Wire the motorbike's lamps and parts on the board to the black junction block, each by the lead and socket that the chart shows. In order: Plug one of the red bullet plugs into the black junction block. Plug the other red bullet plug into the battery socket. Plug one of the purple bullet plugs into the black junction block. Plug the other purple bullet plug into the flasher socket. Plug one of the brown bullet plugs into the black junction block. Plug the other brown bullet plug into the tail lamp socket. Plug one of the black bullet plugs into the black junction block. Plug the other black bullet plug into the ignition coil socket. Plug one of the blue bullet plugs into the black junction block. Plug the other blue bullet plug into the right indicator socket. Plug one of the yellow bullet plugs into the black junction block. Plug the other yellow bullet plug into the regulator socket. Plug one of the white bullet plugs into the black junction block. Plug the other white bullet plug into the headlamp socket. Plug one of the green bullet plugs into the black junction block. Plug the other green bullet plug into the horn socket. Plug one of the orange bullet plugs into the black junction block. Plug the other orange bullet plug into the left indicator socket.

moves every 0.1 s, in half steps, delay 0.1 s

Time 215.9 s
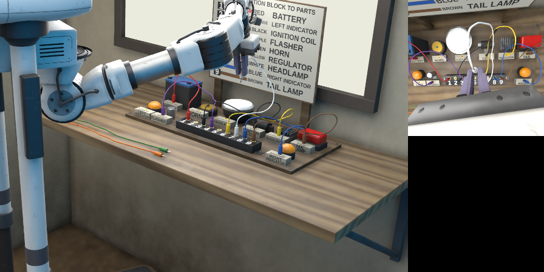C521 R534629724517595528586499450010e507585620

R458552591529520482500e495510536
R471578562522516484500e501524523
R486600529515512486500e508534509
R496610507509508490500e512544502
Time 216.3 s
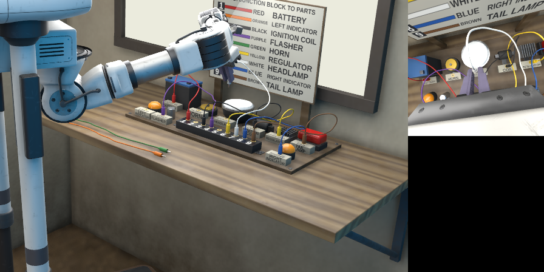C521 R526641740532586540579500439010e506588627

R498600499e511544499
R501578498e508536502
R501554498e504522501
R500528500e502512501
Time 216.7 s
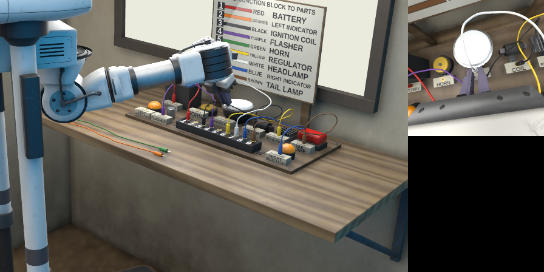C521 R526660740535584542577499437010e508596627

hold
hold
hold
R501502498
R501508498503500499500
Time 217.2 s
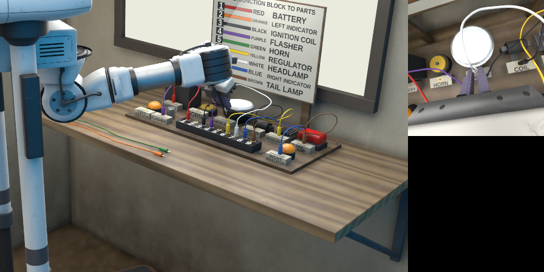C521 R526662740535584542577499437010e508598627

R501512498
R500512500
R500512500
R500514500
